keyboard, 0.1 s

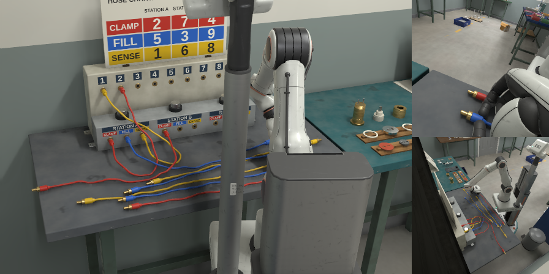R 339 928 1484, 32 94 13, 37 0 -93, 0, tips 25 52 153, 26 81 155, 9 64 89, -14 61 80, -31 59 72. Base. Camera 926, 1 49 87, 100 -2 0

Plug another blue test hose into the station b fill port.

> a5 r5 s2
